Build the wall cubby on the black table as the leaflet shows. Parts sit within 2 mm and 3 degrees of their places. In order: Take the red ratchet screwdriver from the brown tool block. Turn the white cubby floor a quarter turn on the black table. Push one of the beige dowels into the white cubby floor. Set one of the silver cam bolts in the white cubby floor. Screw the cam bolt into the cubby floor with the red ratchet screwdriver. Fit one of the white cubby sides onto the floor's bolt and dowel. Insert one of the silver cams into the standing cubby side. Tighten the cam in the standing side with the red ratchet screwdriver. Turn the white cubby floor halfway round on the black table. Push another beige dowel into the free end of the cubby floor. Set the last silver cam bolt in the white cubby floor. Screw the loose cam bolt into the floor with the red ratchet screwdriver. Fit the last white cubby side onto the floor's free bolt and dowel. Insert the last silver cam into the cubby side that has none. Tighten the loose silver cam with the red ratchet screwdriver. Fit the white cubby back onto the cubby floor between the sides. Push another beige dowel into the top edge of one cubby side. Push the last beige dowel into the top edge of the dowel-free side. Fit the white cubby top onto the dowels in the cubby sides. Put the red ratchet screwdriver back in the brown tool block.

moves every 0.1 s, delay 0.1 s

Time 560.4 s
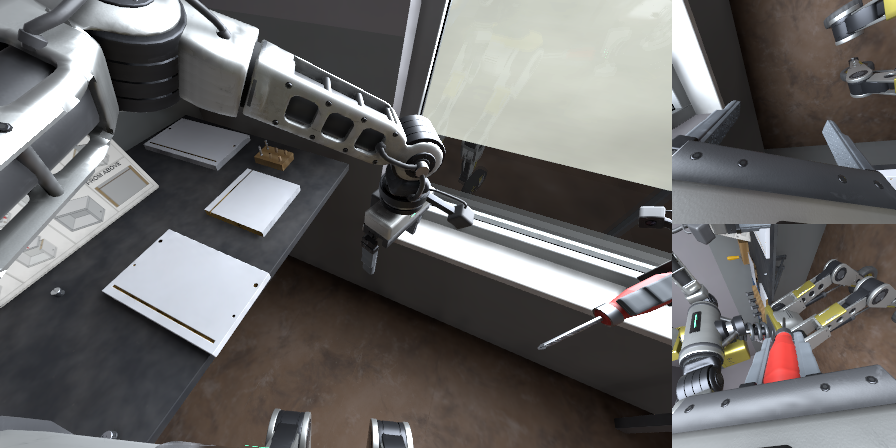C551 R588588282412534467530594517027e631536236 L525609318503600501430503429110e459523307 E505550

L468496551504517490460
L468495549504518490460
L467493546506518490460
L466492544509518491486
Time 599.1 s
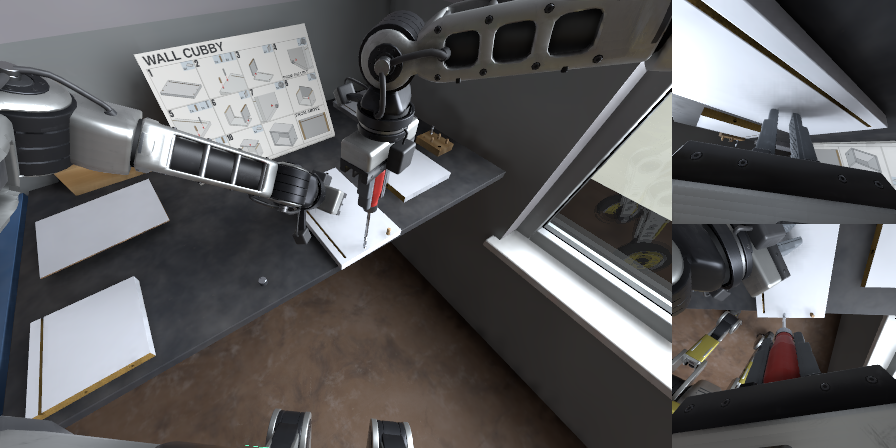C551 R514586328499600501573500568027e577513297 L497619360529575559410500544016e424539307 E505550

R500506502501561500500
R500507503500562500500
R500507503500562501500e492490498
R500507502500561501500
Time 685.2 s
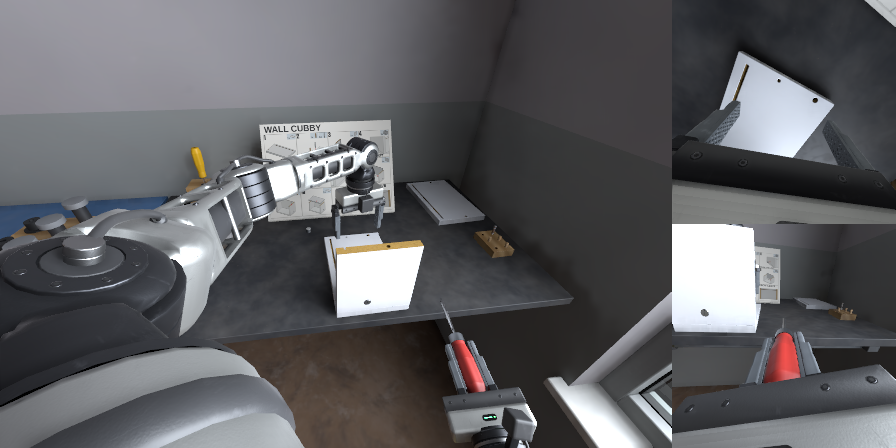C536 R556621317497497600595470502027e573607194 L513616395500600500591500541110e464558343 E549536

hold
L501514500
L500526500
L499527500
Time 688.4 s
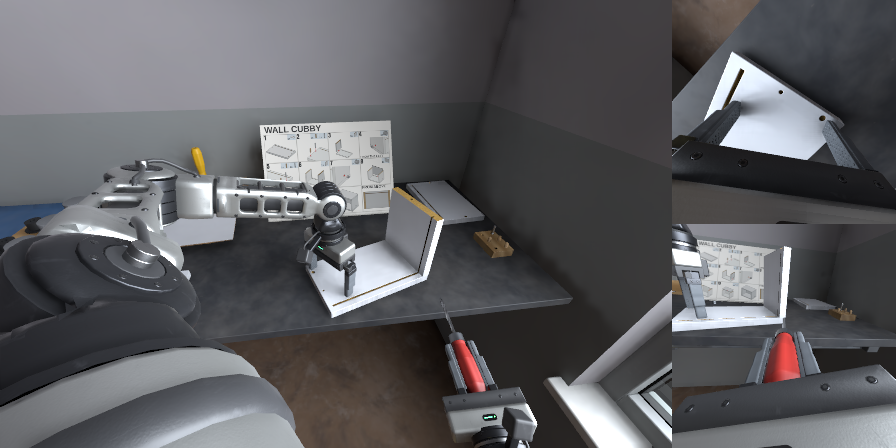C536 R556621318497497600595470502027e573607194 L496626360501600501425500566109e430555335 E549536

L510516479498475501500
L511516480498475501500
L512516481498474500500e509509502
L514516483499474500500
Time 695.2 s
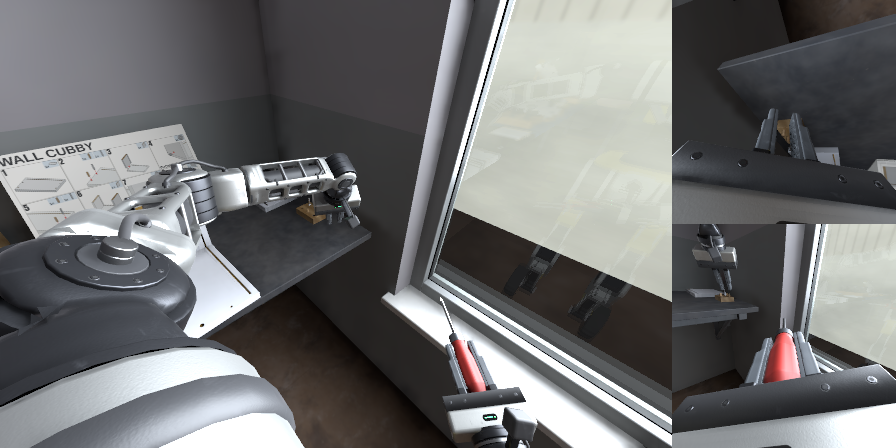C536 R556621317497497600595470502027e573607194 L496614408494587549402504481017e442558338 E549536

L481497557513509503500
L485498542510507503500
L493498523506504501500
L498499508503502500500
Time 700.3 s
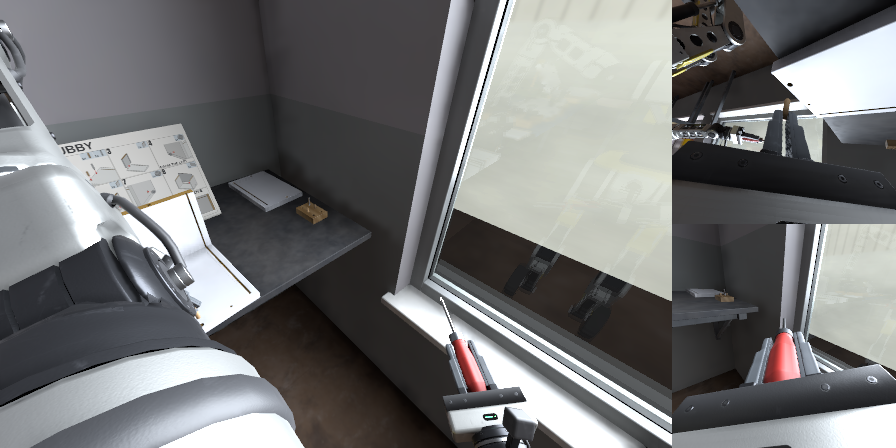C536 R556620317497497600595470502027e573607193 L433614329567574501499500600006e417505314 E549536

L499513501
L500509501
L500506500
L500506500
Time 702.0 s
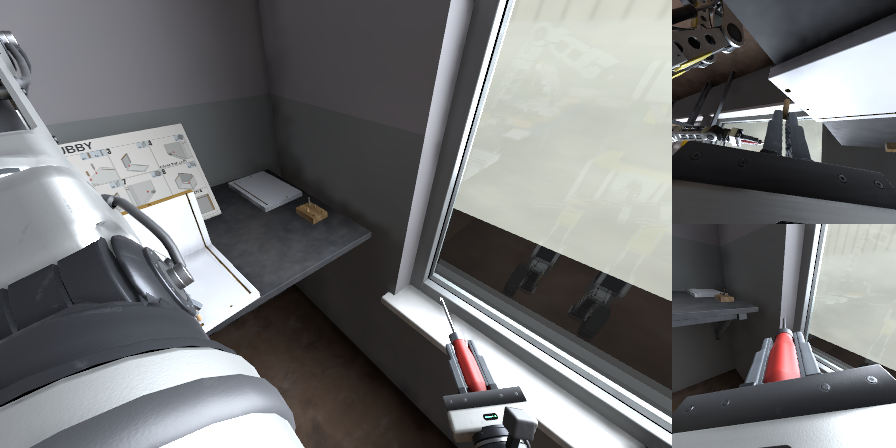C536 R556620317497497600595470502027e573607193 L433616329567575501499500600006e416507315 E549536

hold
hold
L500506500
L501511500
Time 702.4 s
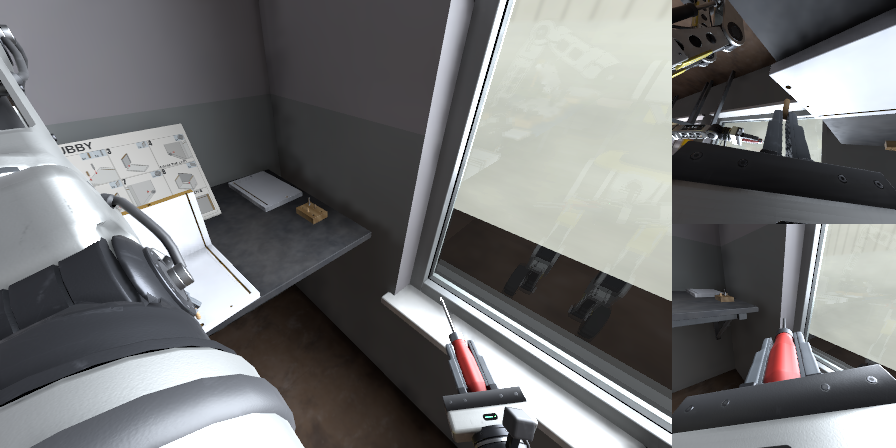C536 R556620317497497600595470502027e573607193 L433615329567574501499500600006e416506314 E549536

L501511500
L500508500
L499506499
L499505499
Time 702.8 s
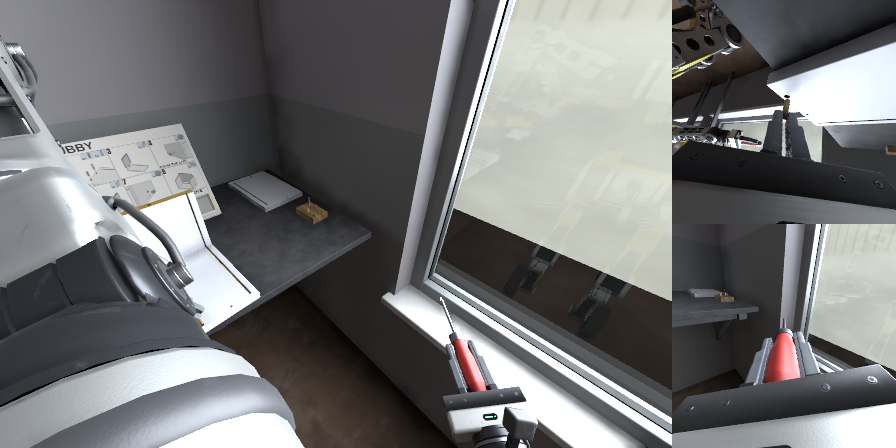C536 R556620317497497600595470502027e573607193 L433619329567574501499500600006e415509316 E549536

L500505500
L500504500
hold
L500502500
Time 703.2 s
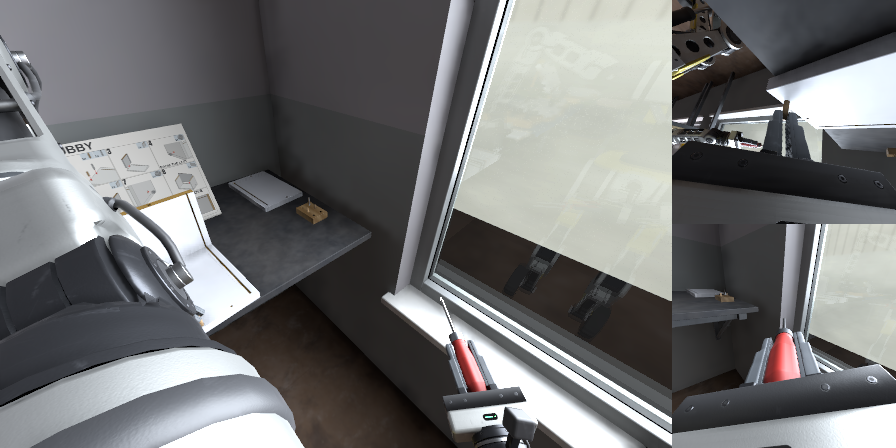C536 R556620317497497600595470502027e573607194 L433621329567574501499500600006e415511316 E549536

hold
hold
hold
L500501500500500500511
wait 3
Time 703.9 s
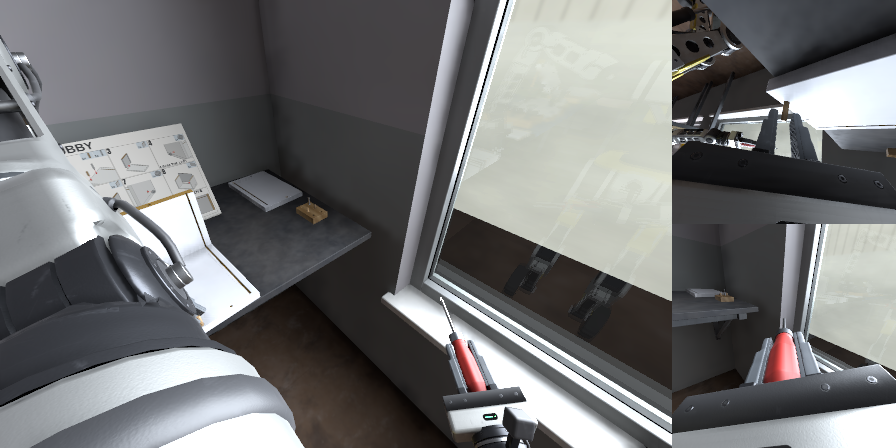C536 R556620317497497600595470502027e573607193 L433621329567574501499500600017e415511316 E549536

L500497500
L500486500
L501477503502500501500
L505483518510498505500
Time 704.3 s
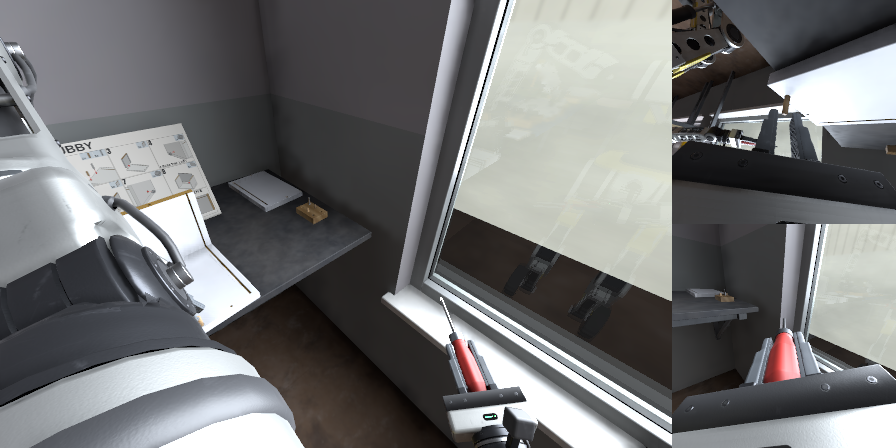C536 R556620317497497600595470502027e573607193 L433617329567574501499500600017e415509315 E549536

L509496534517494510500
L508505542520490513500
L504507542519487515500
L499505533513485514500
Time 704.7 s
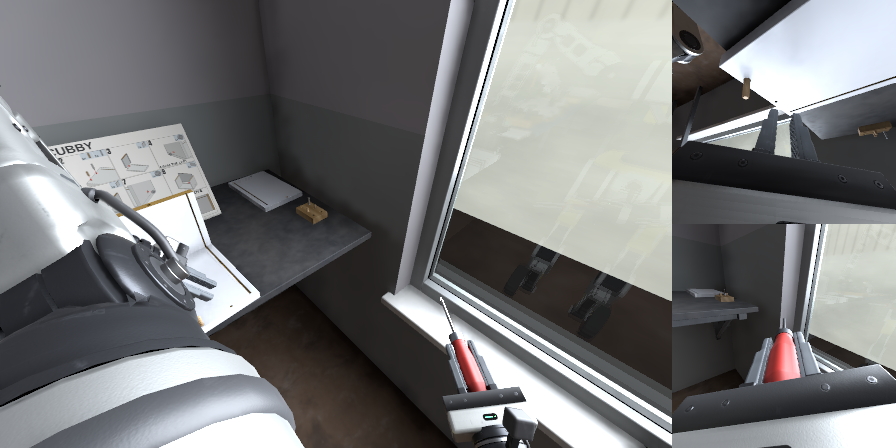C536 R556620317497497600595470502027e573607193 L436615341556580521492479598017e414503309 E549536

L496503522507483513483
L493502511501483512500
L493500502496483511500
L492499491490482512500e484510476
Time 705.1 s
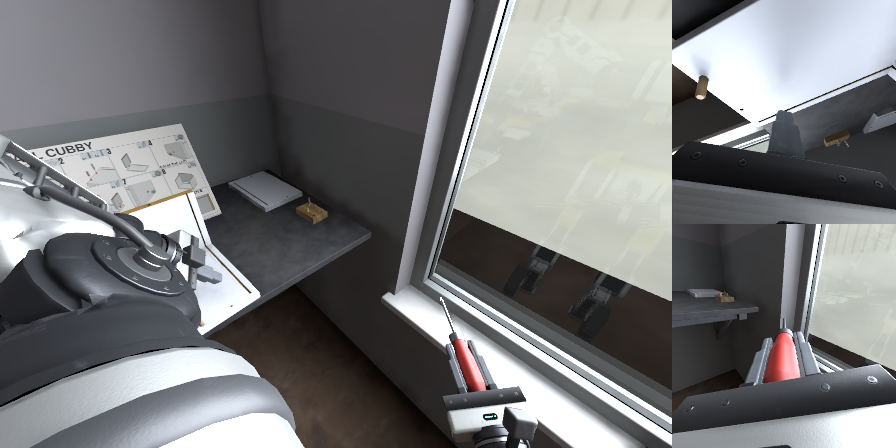C536 R556620317497497600595470502027e573607193 L435617351532585542476465591000e406505298 E549536

L492499481484480513500e494502488
L493497469478481512500e507488502
L496495460475484510500
L500493458477489506500
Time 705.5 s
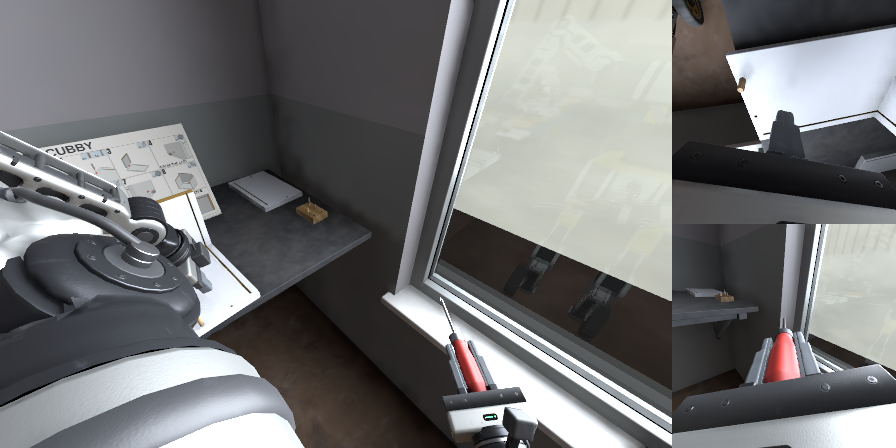C536 R556621317497497600595470502027e573607193 L432616342505597522454482587000e404506293 E549536

L501493462481493503500
L501495477488496501500
hold
hold
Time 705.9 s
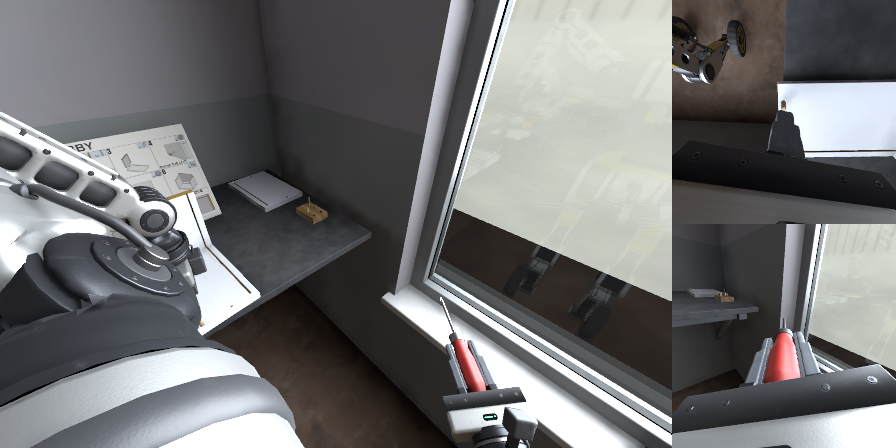C536 R556621317497497600595470502027e573607194 L432613329500600500446500584000e407500294 E549536

hold
hold
hold
L500505500
L500510500
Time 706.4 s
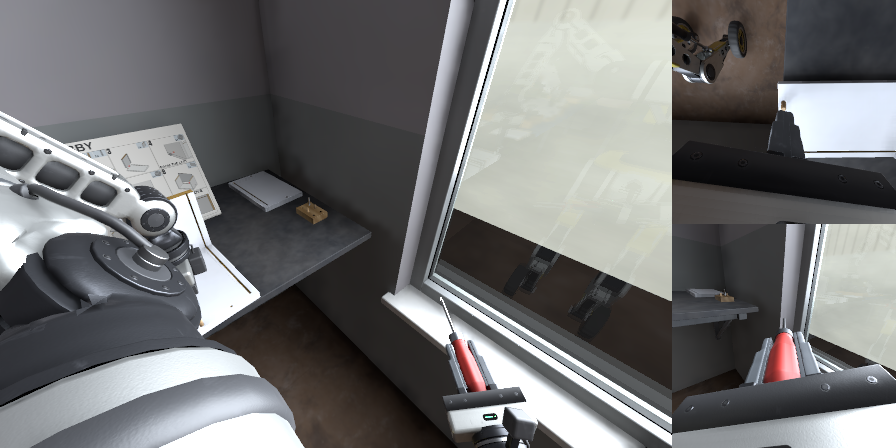C536 R556621317497497600595470502027e573607193 L432613329500600500446500584000e407501294 E549536

L500513500
L500512500
L500513500
L500513500
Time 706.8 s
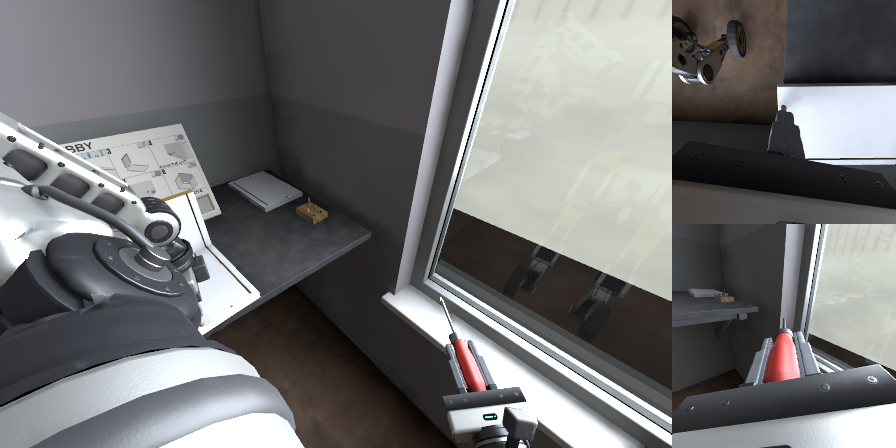C536 R556621317497497600595470502027e573607193 L432619329500600500446500584000e407503298 E549536

L500513500
L500514500
L500512500
hold
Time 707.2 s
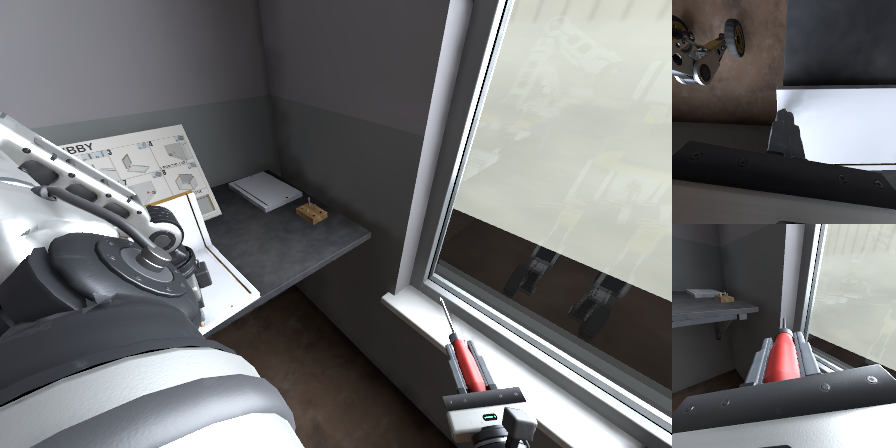C536 R555621318497497600595470502027e572607194 L432622330499600500446499584000e407506301 E549536

hold
L500497500
L500485500
L500471500
L500466499
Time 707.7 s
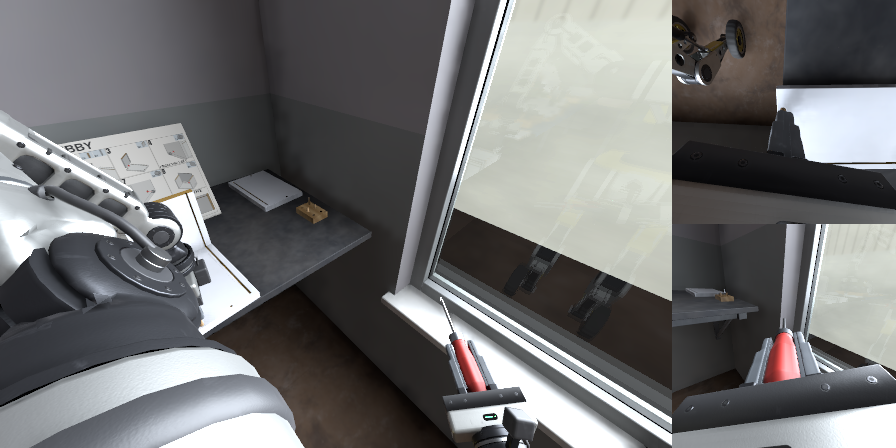C537 R556621317497497600595470502027e573607193 L432619329500600499446500584000e408503298 E549536

L500478500
hold
hold
hold
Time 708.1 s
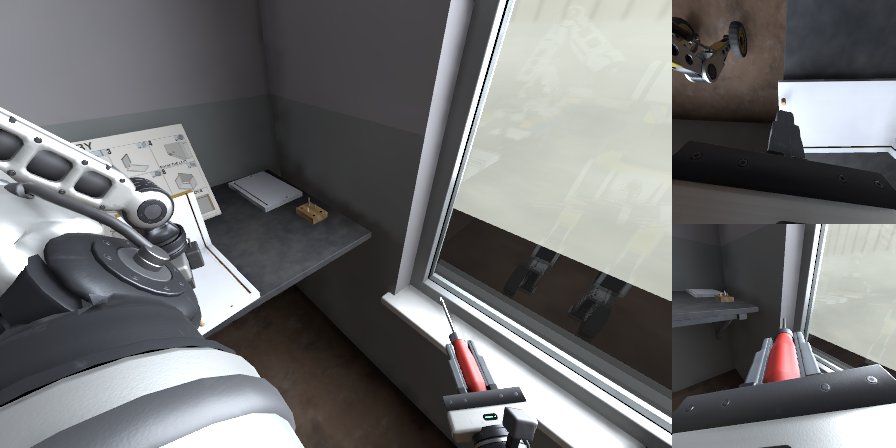C536 R556620317497497600595470502027e573607193 L432610329500600500447500584000e408498291 E549536

B500500501
B507500511
B519500528
R500500501 L500500500 B532501545
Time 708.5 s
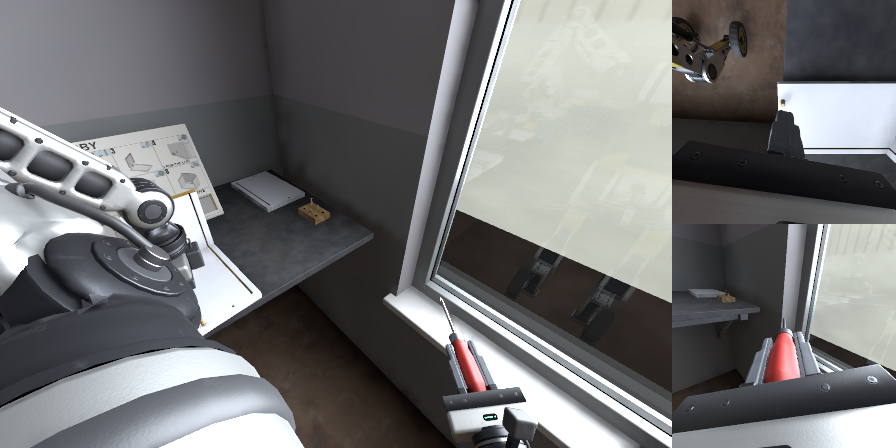C536 R556620317497497600595470502027e573607194 L432610329500600500446500584000e408498292 E549536

R500501502 B540502556
B542503560
B538502556
B529501543
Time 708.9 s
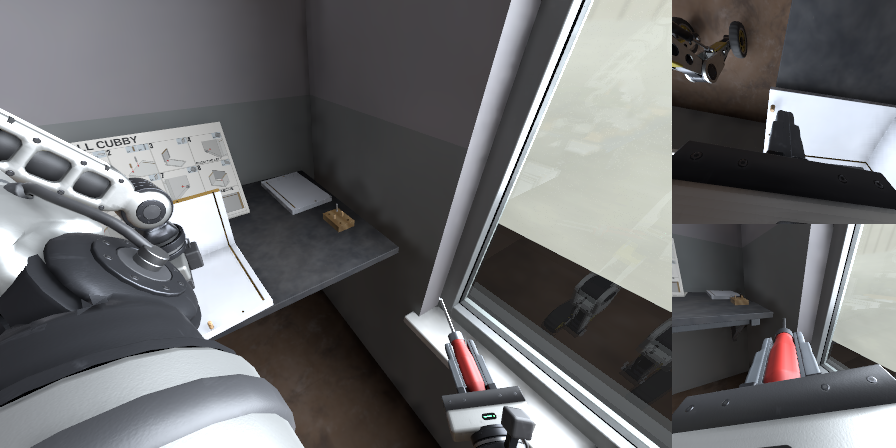C536 R555621317497497600595470502027e570607190 L432610329500600500446500584000e408498292 E549536

B517500524
R500499499
R500499498 L500500500
hold
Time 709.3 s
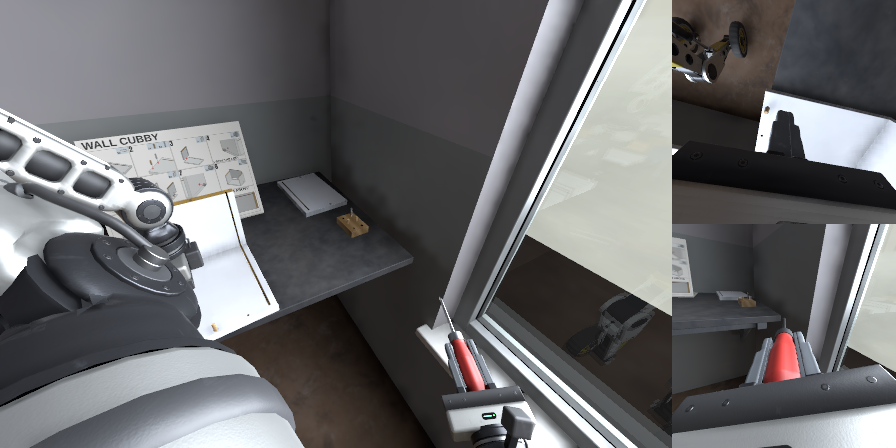C536 R555621317497497600595470502027e573607194 L432610329500600500446500584000e408498291 E549536

hold
hold
hold
L512499516501497499517
L525498533502493498500
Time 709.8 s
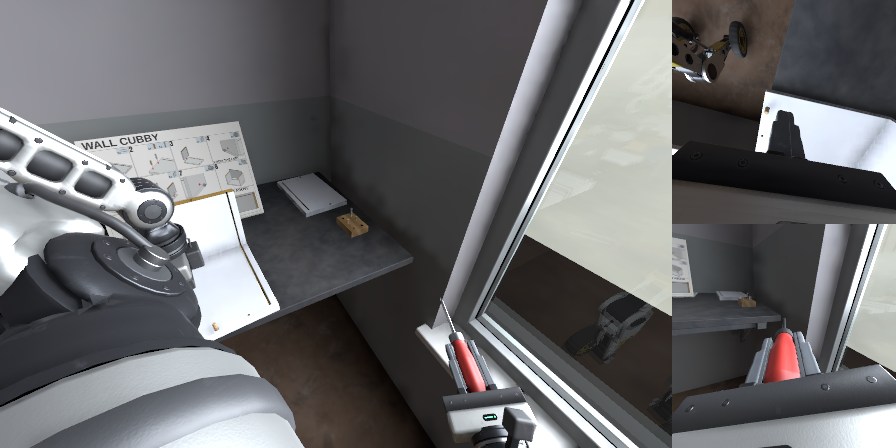C536 R555621317497497600595470502027e573607193 L432610329500600500446500584000e408498291 E549536

L535498546503491497500
L541498552504489496500
L544499556505488496500
L545500556506487496500
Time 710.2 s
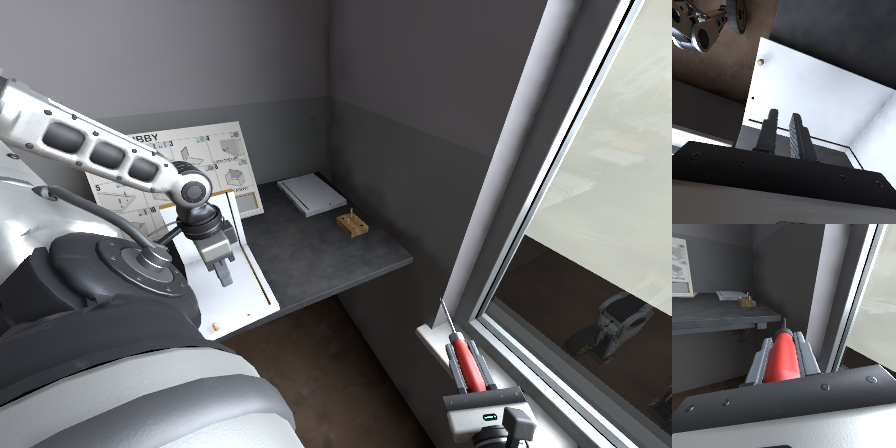C536 R556621317497497600595470502027e573607193 L446609347504600504436499577017e409506304 E549536

L546500556507487496500
L546500556508488495500
L546501556510488495500
L546501556511487495500
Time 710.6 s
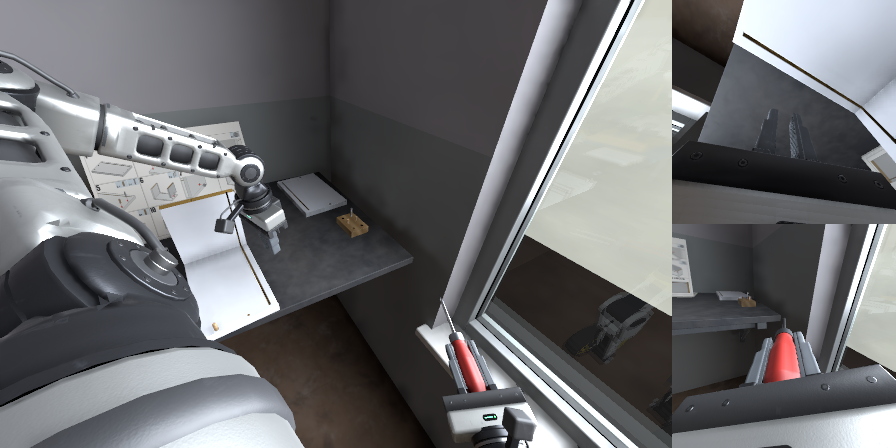C536 R556621317497497600595470502027e573607193 L465609371508599514423497564017e413522319 E549536

L546501556513487494500
L546501557514487493500
L547501557515487493500e540554520
L547501557517487492500
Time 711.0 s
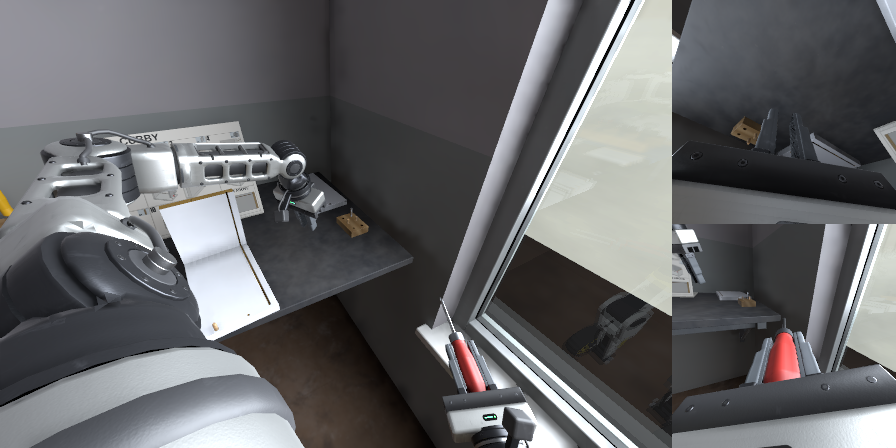C536 R555621317497497600595470502027e573607193 L481610392511595529413495549017e423547331 E549536

L548499558518487492500
L545499556518488491500
L539498548516490492500
L528498536513492494500
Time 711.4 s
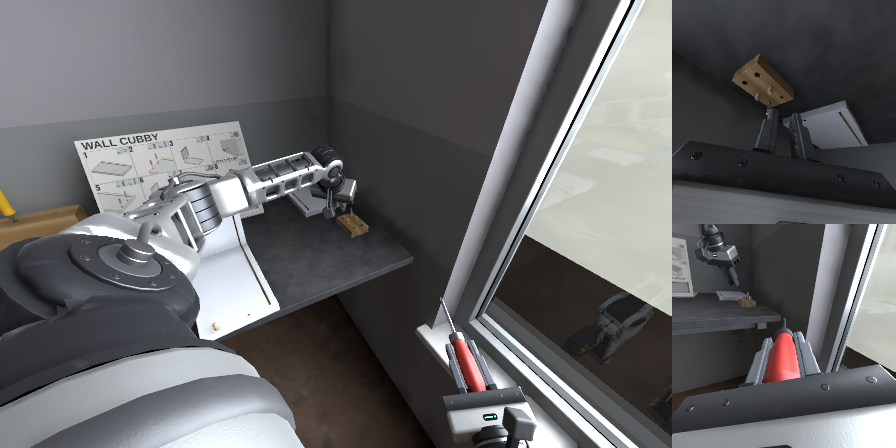C536 R555620317497497600595470502027e572607193 L503610419514583555404498528017e444564337 E549536

L516498520509496497500
L505498508
L500498502
hold
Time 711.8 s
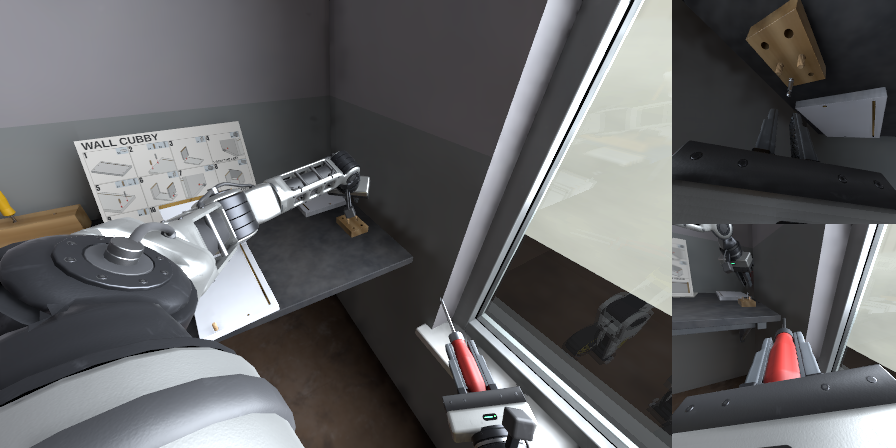C536 R555620317497497600595470502027e572607193 L511610428514575565402501520017e455568339 E549536

hold
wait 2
L500499501
hold
hold
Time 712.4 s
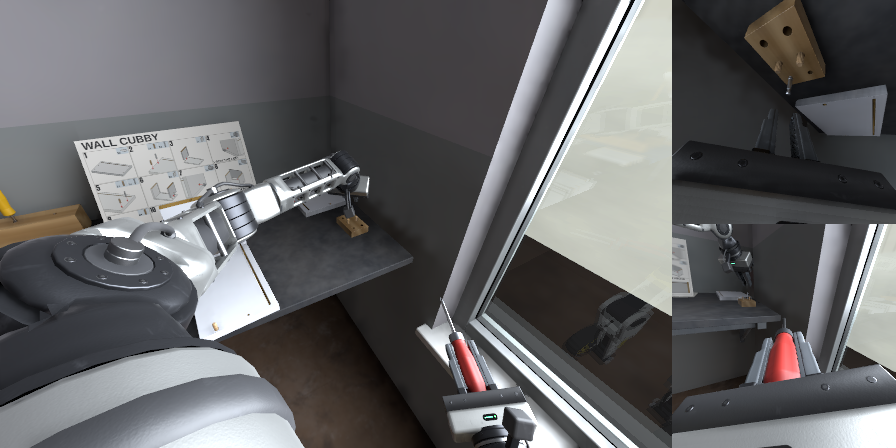C536 R556620317497497600595470502027e573607193 L511610429514574566402500521017e455567339 E549536

hold
L500509500
L500518500
L500520500
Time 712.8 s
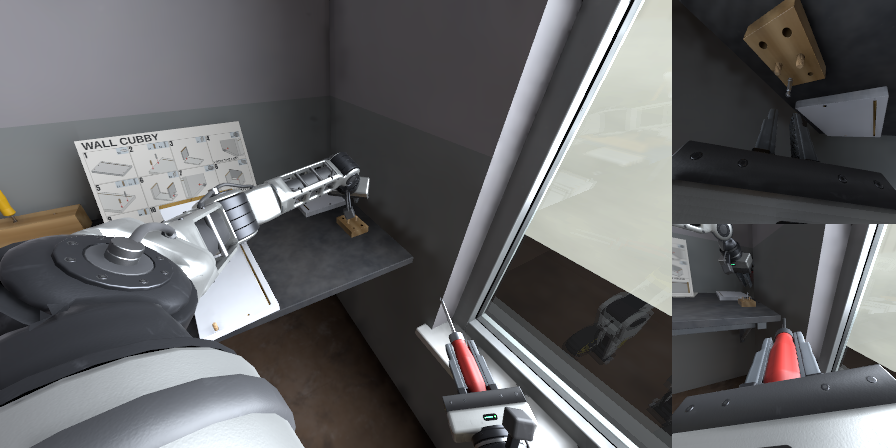C536 R556620317497497600595470502027e573607193 L511611429514574566402500521017e455568339 E549536

L500515499
L500512499
L500511500
hold
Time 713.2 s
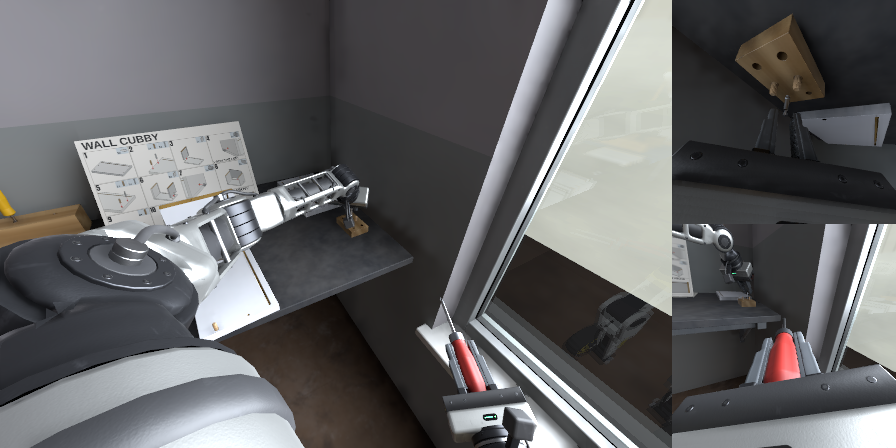C536 R556620317497497600595470502027e573607193 L511618429514574566402500521017e457570338 E549536

L499502500
hold
L500500500500500500483
L500500500
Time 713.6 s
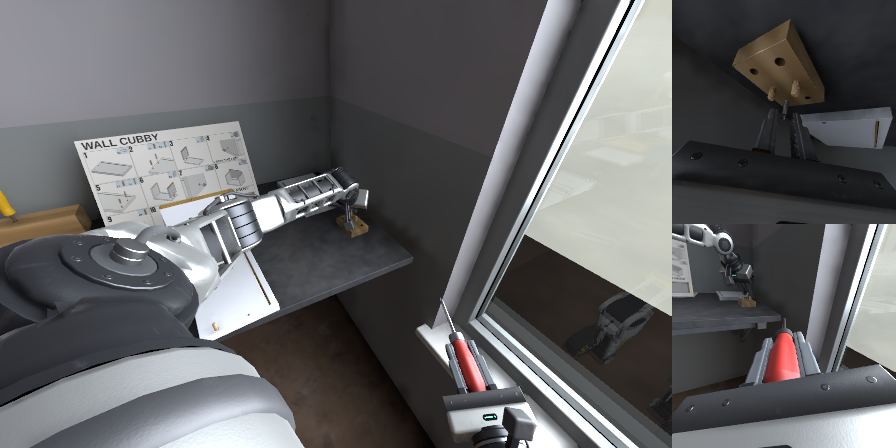C536 R555620317497497600595470502027e573607193 L511619429514574566402500521017e457571337 E549536

hold
hold
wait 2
L500493500
L500486500
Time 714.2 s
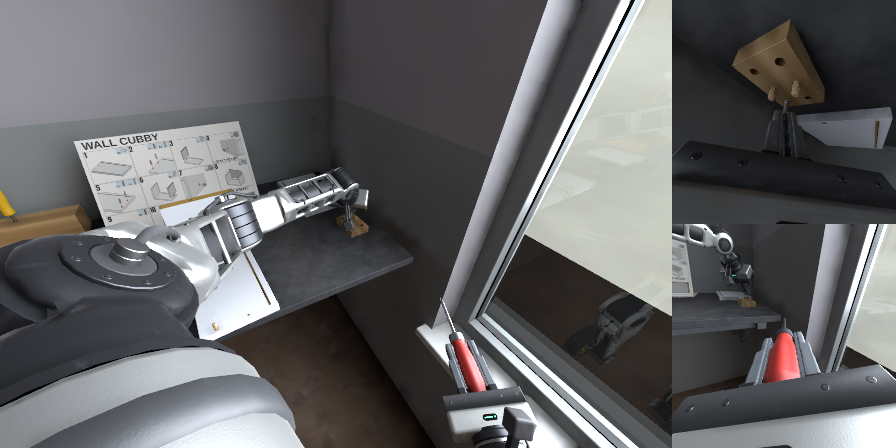C536 R555620317497497600595470502027e573607193 L511620429514574566402500521005e457571337 E549536

L500478500
L497474497
L485475483500504501500
L471479467500508501500e441478493
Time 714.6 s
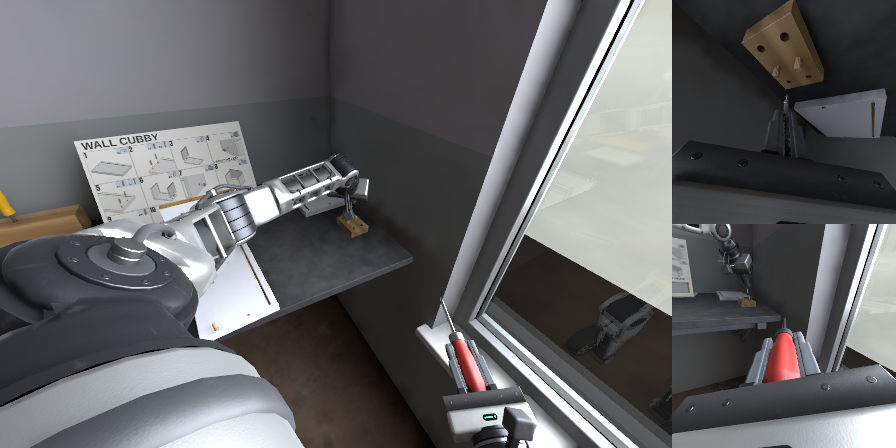C536 R555620317497497600595470502027e572607193 L510610427514574566402500521005e454568338 E549536

L461485455499512502500e428463486
L459489448499515502500
L460493444499517502500
L461497441498517502500
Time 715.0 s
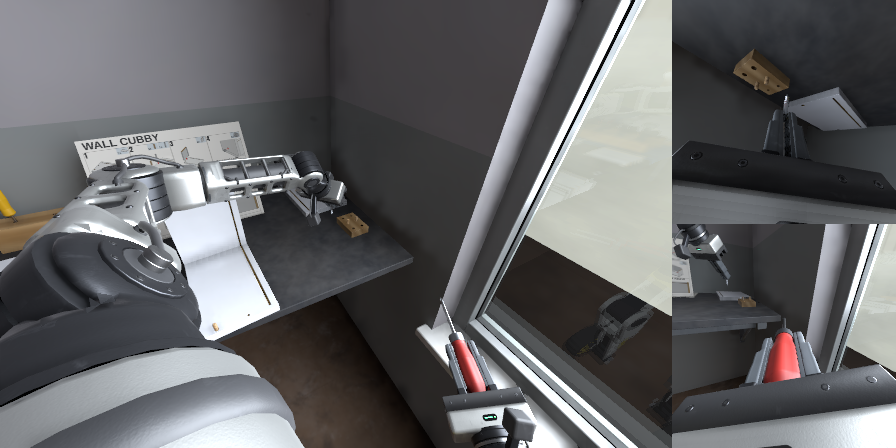C536 R556621317497497600595470502027e573607193 L494604408524574563408497539005e427554332 E549536

L462500440498518502500e473417470
L462503439498520502500
L462506438497522501500
L464508437497524500500
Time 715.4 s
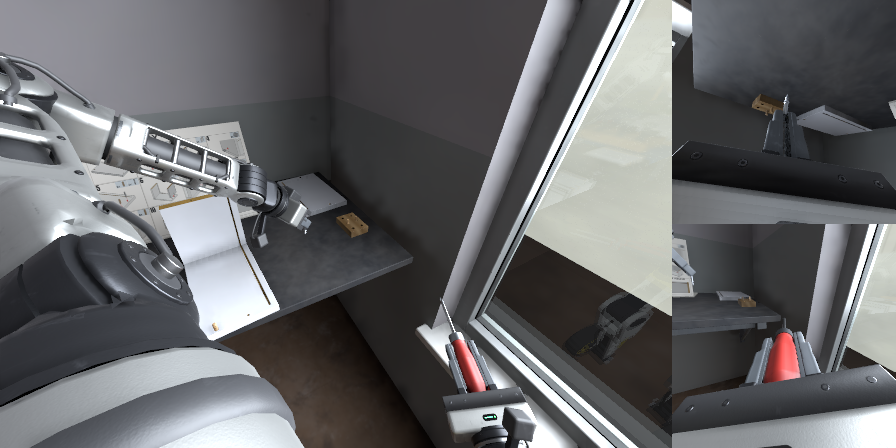C536 R555621317497497600595470502027e573607193 L478604383537576553422495562005e414521320 E549536

L466510436498526499500
L467513435498528498500
L468514434498531497500
L469514436499533497500
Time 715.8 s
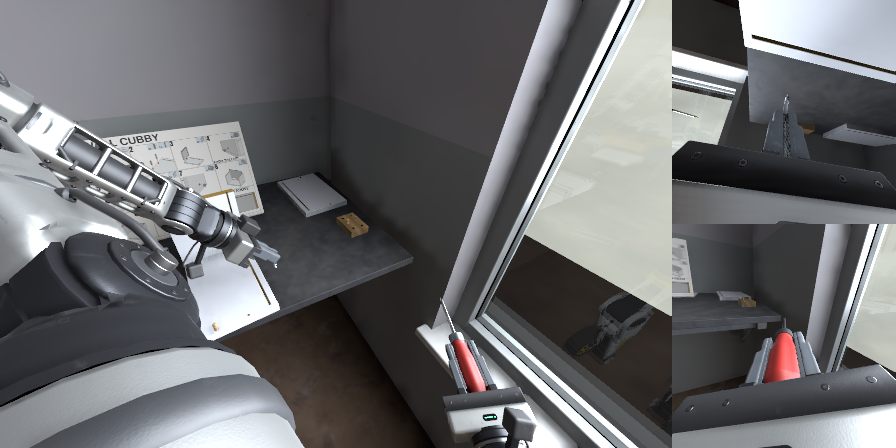C536 R556621317497497600595470502027e573607193 L464608356555577533451498587005e410507307 E549536

L474511447499530497500
L480508461499524497500
L489505479499514499500
L496502492
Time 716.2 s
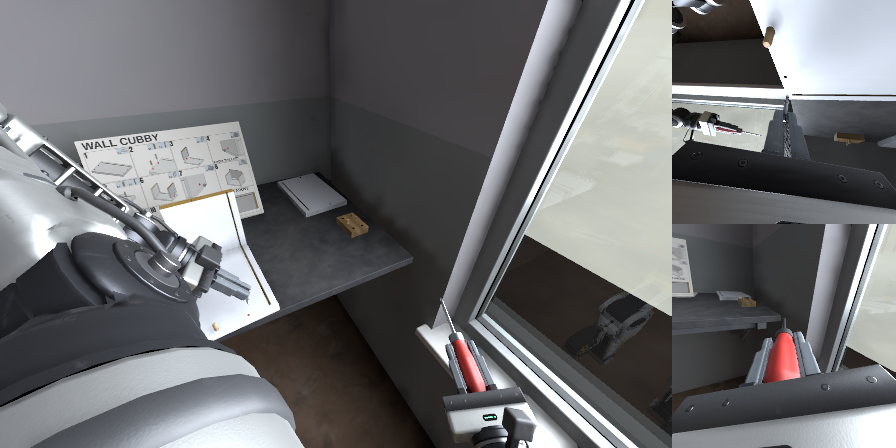C536 R556621317497497600595470502027e573607193 L455612336566574509487500599005e411504305 E549536

L500500499500501500500
L500500500
hold
L500502500
L500508500
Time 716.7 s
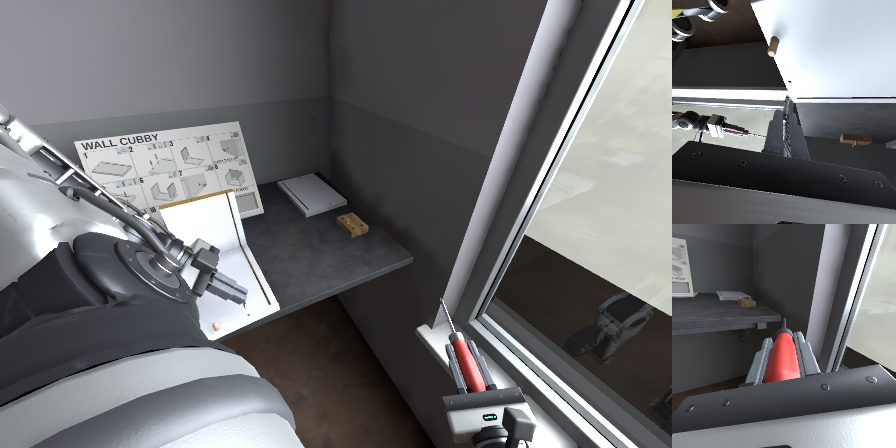C536 R555621317497497600595470502027e573607193 L455612335567574507489500599005e411504305 E549536

L500514501
L500513501
L500509500
L500507500
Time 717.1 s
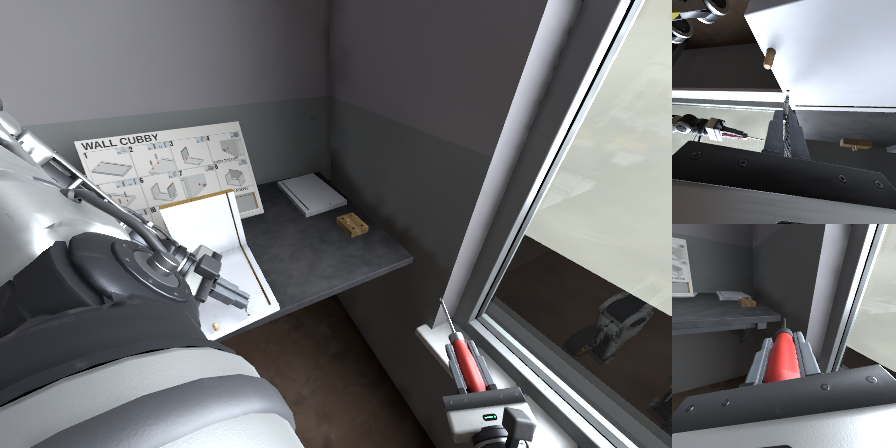C536 R556621317497497600595470502027e573607193 L455617335567574507489500599005e410508307 E549536

L500506500
hold
hold
hold
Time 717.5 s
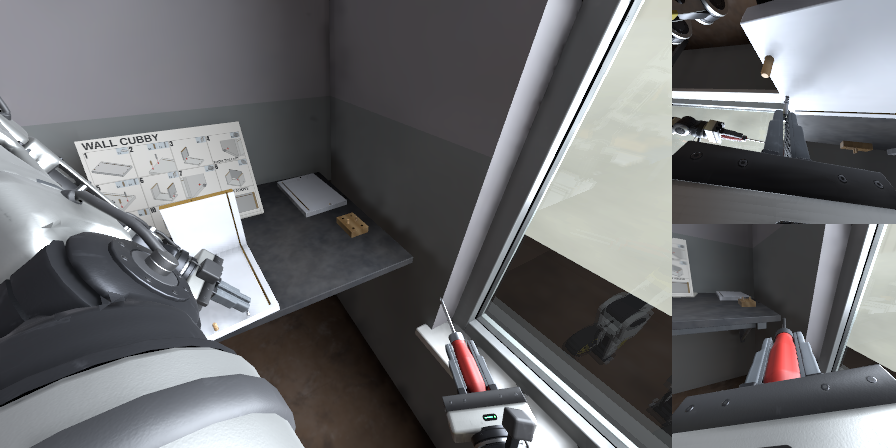C536 R555621317497497600595470502027e573607193 L455619335567574507489500599005e409510308 E549536

R504492485505507504500
R509481470510514508500 L500501500500500501512
R512463466512517510500
R514446473512517509500e474508475 L500499500
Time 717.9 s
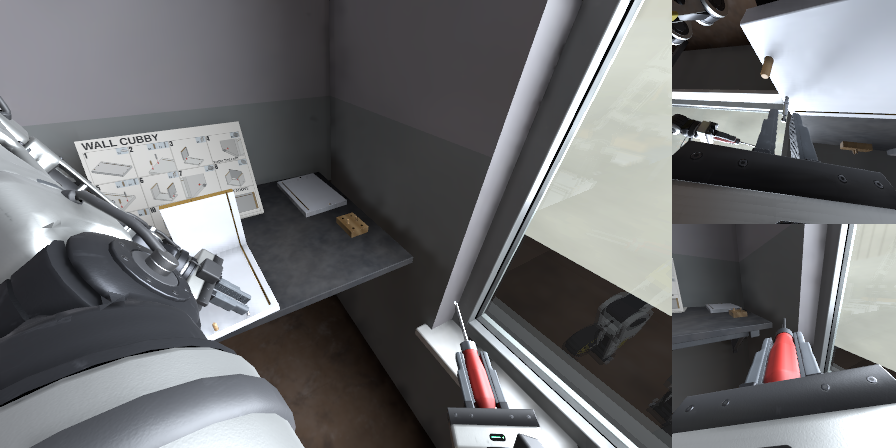C536 R558615309511489599597478487027e569609187 L455619336566574507489500599017e409510308 E549536

R516442484509513507500 L500491500
R518446495506508504500 L500481500
R521454504 L500474500
R521465508 L500473500
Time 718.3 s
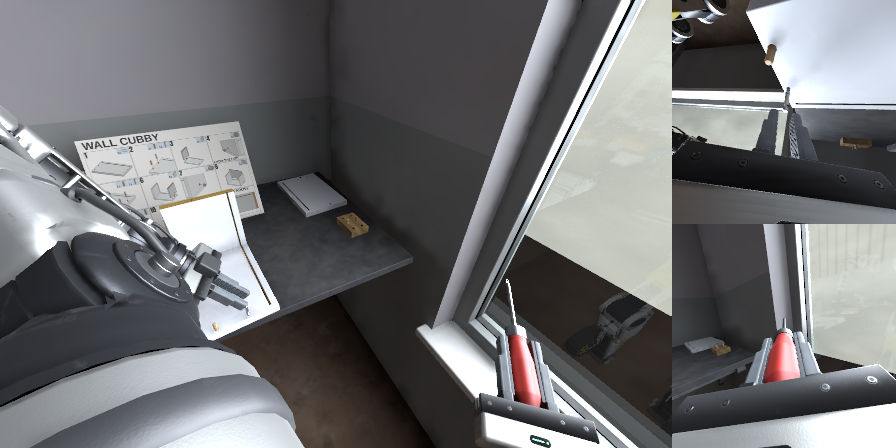C536 R564595304527481594595489470027e561612181 L455615335566575507489500599017e410507307 E549536

R514481506500500499500 L501482500
R505494503
R499499501
hold
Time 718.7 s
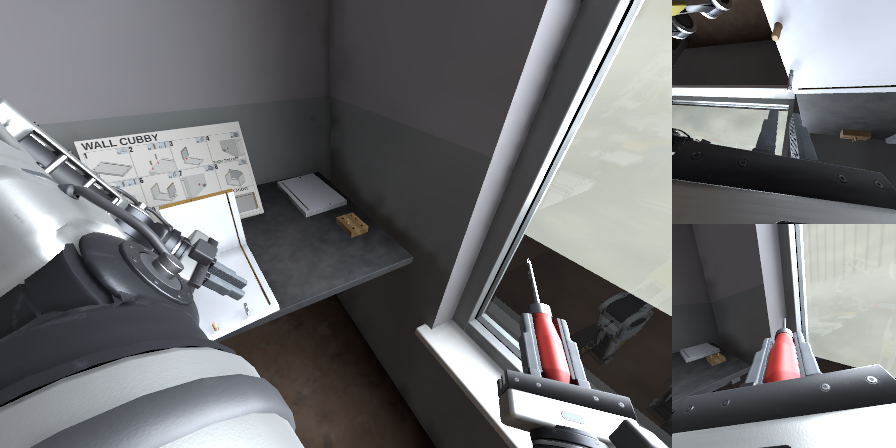C536 R570585306528480594594488470027e565610184 L455608335566575507489500599017e413500304 E549536

hold
B500500504
B500500512
L499500500 B500500523
B500500532
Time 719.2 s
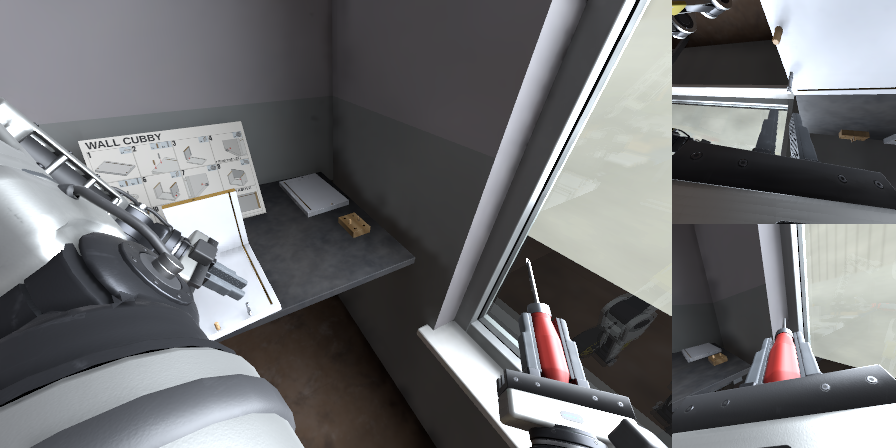C536 R570585306528480594595488470027e565610184 L455608335566575507489500599017e412500304 E549536

R499500500 L499500500 B500500540
L499500500 B500500548
B500500556
B500500563
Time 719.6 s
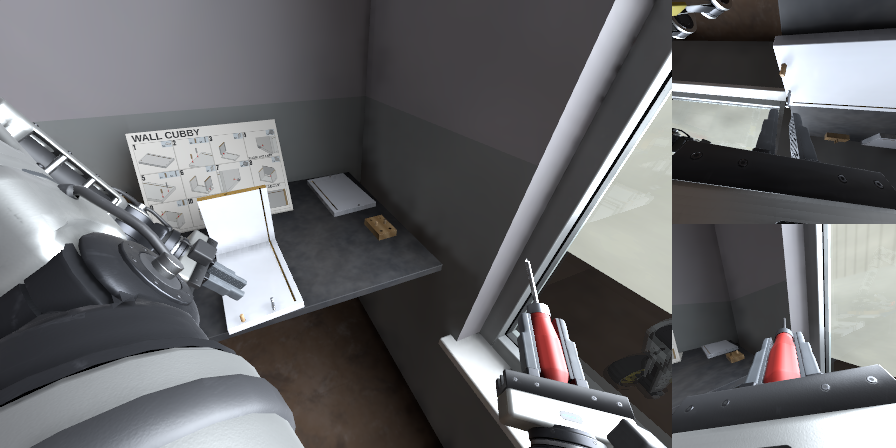C536 R570585306528480594595488470027e565610184 L455608335566575507489500599017e412500304 E549536

R500500501 B500500568
B500500573
B500500577
L499500499 B500500580
